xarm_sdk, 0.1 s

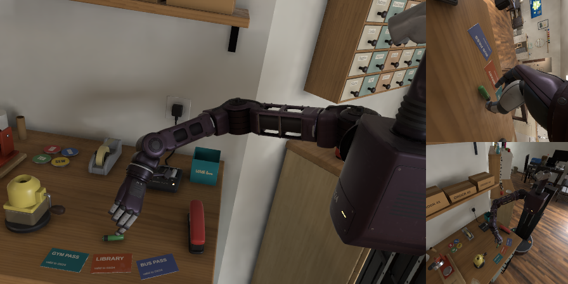R 591 -38 43, 46 15 -87, -31 95 0, 22, tips 12 15 104, 13 63 105, 5 37 62, -8 34 55, -18 33 50. Camera 394 573 608, 1 -89 -45, -99 -8 14
arm.set_servo_cartesian([591.3, -37.5, 42.7, -180.0, 29.1, -162.2])
arm.set_gripper_position(235)
arm.move_thumb(12.4, 15.0, 104.3)
arm.move_index(12.5, 63.1, 105.2)
arm.move_middle(5.2, 36.7, 62.3)
arm.move_ring(-8.2, 33.6, 55.1)
arm.move_little(-17.9, 32.8, 50.2)

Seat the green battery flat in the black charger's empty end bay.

arm.set_servo_cartesian([592.0, -35.9, 40.9, -179.7, 29.4, -161.0])
arm.set_gripper_position(236)
arm.move_thumb(12.2, 15.1, 104.3)
arm.move_index(12.5, 62.9, 105.2)
arm.move_middle(5.2, 37.0, 61.7)
arm.move_ring(-8.3, 33.5, 55.1)
arm.move_little(-17.8, 32.9, 50.5)
